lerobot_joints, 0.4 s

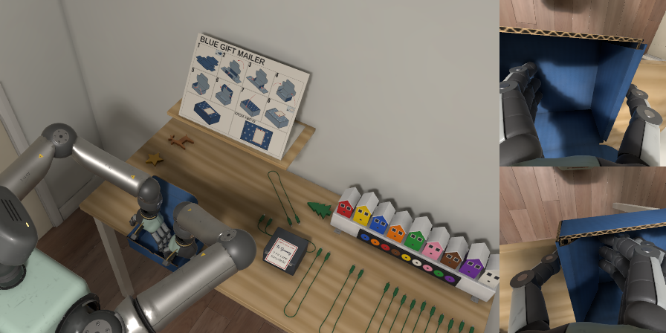R joints 102 27 -124 106 -51 5 77, 490 -93 805, 0 16 -99, -1 99 16, 46, tips 0 -33 144, 23 31 146, 0 31 146, -23 31 146. L joints 103 4 -125 91 -66 12 86, 509 66 812, 0 18 -98, -2 98 18, 121, tips 0 70 145, 23 -69 146, 0 -68 147, -23 -69 147. Torso joints 686. Base. Camera -123 -682 2243, 57 32 -75, 52 -85 3
{"right_j1.pos": 101.9, "right_j2.pos": 26.6, "right_j3.pos": -123.8, "right_j4.pos": 105.8, "right_j5.pos": -51.1, "right_j6.pos": 4.8, "right_j7.pos": 76.7, "right_grip.pos": 37, "right_thumb_x.pos": 0.0, "right_thumb_y.pos": -33.1, "right_thumb_z.pos": 144.4, "right_index_x.pos": 23.0, "right_index_y.pos": 30.6, "right_index_z.pos": 146.1, "right_middle_x.pos": 0.0, "right_middle_y.pos": 30.8, "right_middle_z.pos": 146.4, "right_ring_x.pos": -23.0, "right_ring_y.pos": 30.7, "right_ring_z.pos": 146.5, "left_j1.pos": 103.5, "left_j2.pos": 4.2, "left_j3.pos": -125.4, "left_j4.pos": 91.3, "left_j5.pos": -65.9, "left_j6.pos": 11.8, "left_j7.pos": 85.7, "left_grip.pos": 96, "left_thumb_x.pos": 0.0, "left_thumb_y.pos": 70.1, "left_thumb_z.pos": 145.2, "left_index_x.pos": 23.0, "left_index_y.pos": -68.9, "left_index_z.pos": 146.4, "left_middle_x.pos": 0.0, "left_middle_y.pos": -68.4, "left_middle_z.pos": 146.8, "left_ring_x.pos": -23.0, "left_ring_y.pos": -69.2, "left_ring_z.pos": 146.7, "t1.pos": 686.3, "forward.pos": 0.0, "left.pos": 0.0, "turn_left.pos": 0.0}

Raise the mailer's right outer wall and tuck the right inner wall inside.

{"right_j1.pos": 101.8, "right_j2.pos": 26.9, "right_j3.pos": -124.0, "right_j4.pos": 105.5, "right_j5.pos": -50.9, "right_j6.pos": 5.0, "right_j7.pos": 76.3, "right_grip.pos": 14, "right_thumb_x.pos": 0.0, "right_thumb_y.pos": -10.7, "right_thumb_z.pos": 138.5, "right_index_x.pos": 23.0, "right_index_y.pos": 18.8, "right_index_z.pos": 144.2, "right_middle_x.pos": 0.0, "right_middle_y.pos": 18.9, "right_middle_z.pos": 144.4, "right_ring_x.pos": -23.0, "right_ring_y.pos": 18.9, "right_ring_z.pos": 144.4, "left_j1.pos": 102.0, "left_j2.pos": 0.4, "left_j3.pos": -127.1, "left_j4.pos": 87.9, "left_j5.pos": -67.9, "left_j6.pos": 12.7, "left_j7.pos": 85.9, "left_grip.pos": 100, "left_thumb_x.pos": 0.0, "left_thumb_y.pos": 70.2, "left_thumb_z.pos": 145.1, "left_index_x.pos": 23.0, "left_index_y.pos": -67.7, "left_index_z.pos": 146.6, "left_middle_x.pos": 0.0, "left_middle_y.pos": -74.1, "left_middle_z.pos": 145.7, "left_ring_x.pos": -23.0, "left_ring_y.pos": -65.2, "left_ring_z.pos": 147.6, "t1.pos": 685.2, "forward.pos": 0.1, "left.pos": -0.1, "turn_left.pos": 0.0}
